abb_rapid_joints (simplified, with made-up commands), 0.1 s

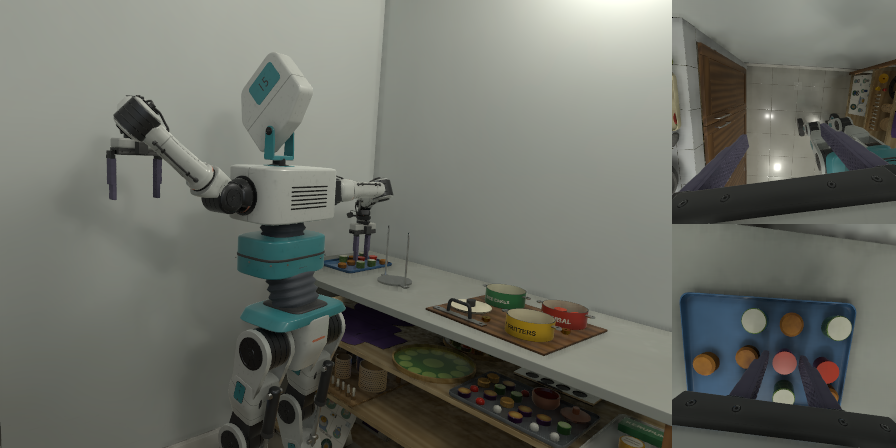R joints 83 98 -104 61 -78 72 -26, 234 -746 32, 0 0 -100, -23 -97 0, 53. L joints -1 127 26 110 133 -96 32, 330 340 362, 0 0 -100, 0 -100 0, 128. Torso joints 398. Base. Camera -1024 1128 527, 60 -79 -15, -79 -61 6
T_ROB_R: MoveAbsJ [82.6,98.4,-104.2,61.3,-78.1,71.6,-25.8], v10, fine, tool0;
T_ROB_R: g_MoveTo 53.2;
T_ROB_L: MoveAbsJ [-0.9,126.7,26.2,110.4,133.1,-96.3,32.0], v10, fine, tool0;
T_ROB_L: g_MoveTo 128.0;
Set_torso [397.6];
Set_base [0.0,0.0,0.0];

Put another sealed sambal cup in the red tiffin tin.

T_ROB_R: MoveAbsJ [82.6,98.5,-104.2,61.3,-78.2,71.7,-25.8], v10, fine, tool0;
T_ROB_R: g_MoveTo 36.2;
Set_base [-0.1,0.0,0.0];
